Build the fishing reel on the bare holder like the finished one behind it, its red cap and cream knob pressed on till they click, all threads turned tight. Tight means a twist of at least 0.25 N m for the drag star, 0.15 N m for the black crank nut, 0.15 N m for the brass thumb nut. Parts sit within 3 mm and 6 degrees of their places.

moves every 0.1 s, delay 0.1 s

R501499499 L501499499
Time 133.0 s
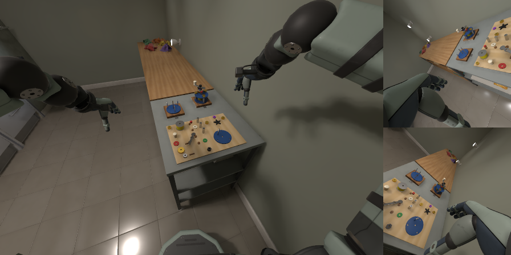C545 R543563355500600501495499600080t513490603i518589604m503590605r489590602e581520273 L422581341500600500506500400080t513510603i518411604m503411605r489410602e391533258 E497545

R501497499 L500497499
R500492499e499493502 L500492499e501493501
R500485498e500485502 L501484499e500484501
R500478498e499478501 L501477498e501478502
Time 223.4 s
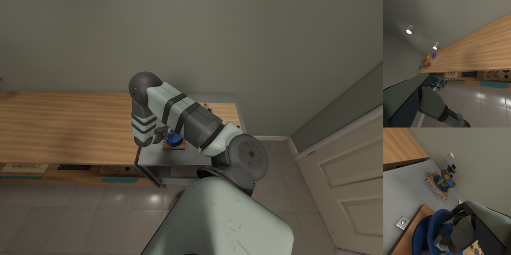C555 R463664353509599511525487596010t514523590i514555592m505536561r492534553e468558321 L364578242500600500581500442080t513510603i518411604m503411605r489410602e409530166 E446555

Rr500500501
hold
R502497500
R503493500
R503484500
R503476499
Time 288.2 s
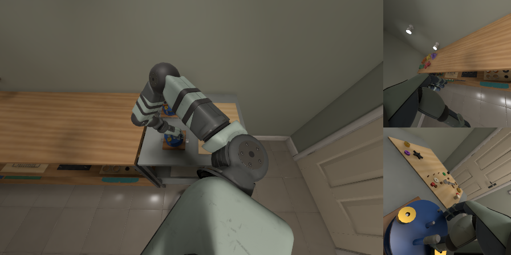C555 R475661345499600501600501499049t515507605i520568605m505568605r492534555e480558333 L364578242500600500581500442080t513510603i518411604m503411605r489410602e409530166 E446555

R497499478t497502500
R487500483t497501500
R480500491t497499500
R480500503
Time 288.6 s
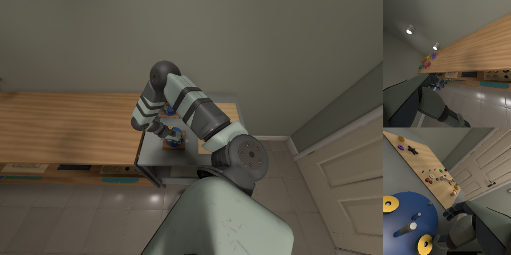C555 R475661338499600501600501499044t513512605i520568605m505568605r492534555e479557333 L364578242500600500581500442080t513510603i518411604m503411605r489410602e408530166 E446555

R486500513t499498500
R494500515t500499500
R499499509
Rt502500500
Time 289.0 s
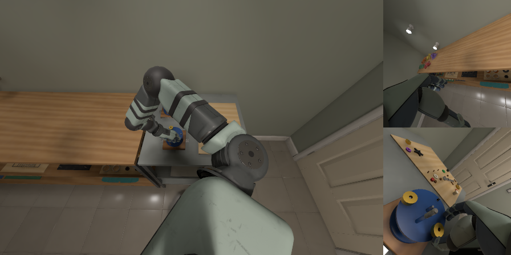C555 R469661342500600501600501499046t511510605i520568605m505568605r492534555e475559330 L364578242500600500581500442080t513510603i518411604m503411605r489410602e409530166 E446555

hold
Rt502501500
R500500500500495500500t501500500i500496500m500496500
R497500501500486500500i500495500m500495500
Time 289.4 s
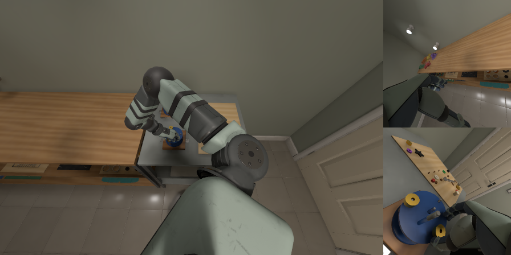C555 R468661342499600501600501499047t513509605i520568605m505568605r492534555e475559330 L364578242500600500581500442080t513510603i518411604m503411605r489410602e409530166 E446555

R494500500500475500500i500495500m500495500
R493500500500464500500t500506500i500498500m500498500
R495500500500457500500t501520497i499493499m500493498r500500499
R498499499500455500500t500502500i500499500m500499500r500500501e494488488
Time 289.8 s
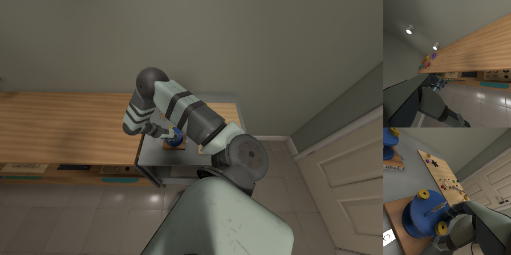C555 R466662342500600501595500532041t513510605i520563605m505563605r492534555e471557325 L364578242500600500582500442080t513510603i518411604m503411605r489410602e409530166 E446555

R500499500500455500500t499500500
R501500500500455500500t499496501r500500501
R501500500500460501500
R501499500500469501500
